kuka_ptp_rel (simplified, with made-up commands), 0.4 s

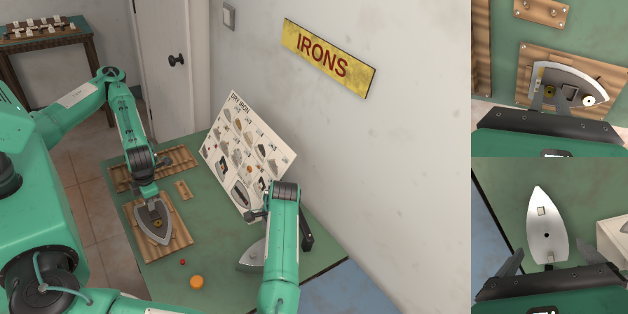R joints 81 40 -81 92 -97 92 58, 637 -218 71, 1 0 -100, 12 99 1, 110. L joints 91 39 -102 136 81 -82 -80, 368 121 48, 1 1 -100, 2 -100 -1, 22. Torso joints 580. Base. Camera 201 -642 936, 41 62 -67, 85 -52 4

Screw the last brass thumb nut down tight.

R: PTP_REL {A1 -0.01, A2 -0.03, A3 -0.01, A4 -0.07, A5 0.00, A6 -0.01, A7 -0.04}
L: PTP_REL {A1 -0.23, A2 0.06, A3 0.24, A4 -0.22, A5 0.13, A6 -0.12, A7 2.64}
L: GRIP(33.2)
